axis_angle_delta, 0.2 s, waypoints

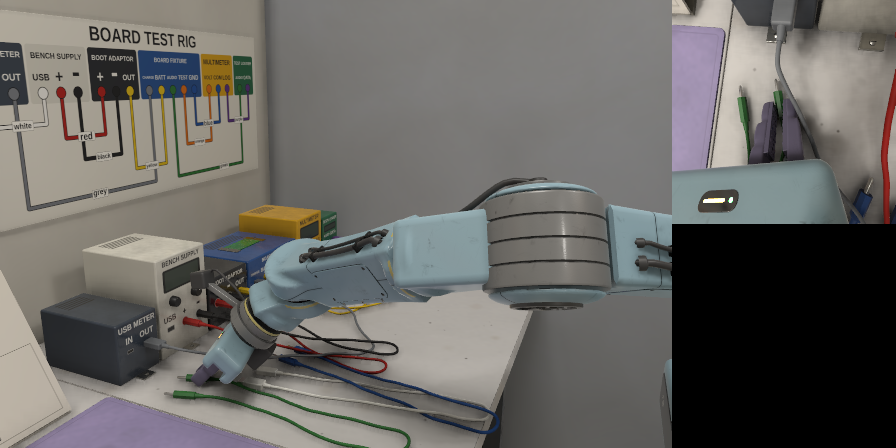R 744 232 14, 67 22 -71, 32 -95 0, 8. Base. Camera 279 797 393, 42 -88 -24, -90 -43 0

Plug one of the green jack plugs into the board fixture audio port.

position: -0.1 0.0 1.9; gripper: 0.0
base: 0.0 0.0 0.0
